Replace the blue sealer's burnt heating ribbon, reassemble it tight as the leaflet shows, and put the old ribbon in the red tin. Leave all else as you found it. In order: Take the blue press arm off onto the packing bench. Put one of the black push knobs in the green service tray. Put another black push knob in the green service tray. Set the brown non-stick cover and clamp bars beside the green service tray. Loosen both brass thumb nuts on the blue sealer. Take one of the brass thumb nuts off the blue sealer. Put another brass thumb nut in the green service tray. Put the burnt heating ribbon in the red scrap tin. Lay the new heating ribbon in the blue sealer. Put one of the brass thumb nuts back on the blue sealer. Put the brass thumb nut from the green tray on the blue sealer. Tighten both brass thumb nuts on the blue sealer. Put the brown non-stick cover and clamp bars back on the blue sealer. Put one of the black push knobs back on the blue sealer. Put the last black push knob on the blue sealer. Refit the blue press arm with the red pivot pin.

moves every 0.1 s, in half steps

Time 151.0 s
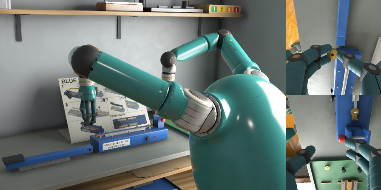C514 R529610609501600498447503584051t500459646i512527647m488529647e589531643 L446606557501600499446501584008t500514645i512489646m488488646e460536484

R579506526503500500500t500512500i500494500m500494500
R581516525t500512500i500496500m500494500
R575528524t500513500
R568542522t500503499i500497499m500495499
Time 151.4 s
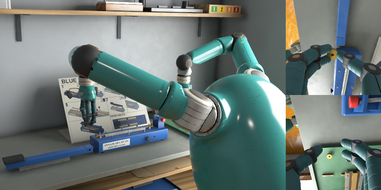C514 R546615615501600499447502585031t500473646i512521647m488522647e607534647 L447606557501600499446501584008t500514645i512489646m488488646e460536484

R564550521t500508497i500492498m500491497
R563554519t500503499i500498499m500498499
R563556519501500501500t500510498i500495499m500495499
R560554519t500500501i500504501m500504501
